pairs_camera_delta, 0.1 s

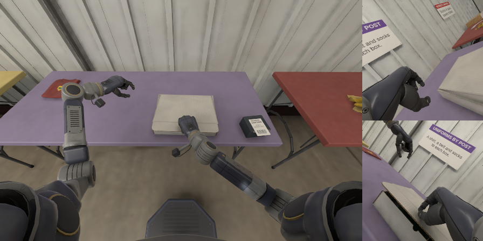R -1 25 666, -21 7 97, -30 -96 0, 0, tips 14 42 123, 17 53 126, 6 44 69, -10 41 61, -22 40 55. L -263 -150 671, 35 18 92, -54 84 4, 17, tips 15 -24 125, 15 -69 126, 6 -43 74, -10 -40 66, -21 -39 59. Base. Camera 686, 0 -61 -79

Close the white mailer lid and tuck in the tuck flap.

R: position x=+0 y=+4 z=+4 rotation rx=+0.5 ry=+0.2 rz=+0.3 thumb thumb_x=+1 thumb_y=+2 thumb_z=+0 index index_x=+1 index_y=-5 index_z=-2 middle middle_x=+1 middle_y=+0 middle_z=+1 ring ring_x=+0 ring_y=+0 ring_z=+1 little little_x=+0 little_y=+0 little_z=+0 | L: position x=+0 y=+0 z=+0 grip=-1 thumb thumb_x=+0 thumb_y=+1 thumb_z=+0 index index_x=+0 index_y=+0 index_z=+0 middle middle_x=+0 middle_y=+0 middle_z=+0 ring ring_x=+0 ring_y=+0 ring_z=+0 little little_x=+0 little_y=+0 little_z=+0 | base forward=+0 left=+0 turn_left=+0.0
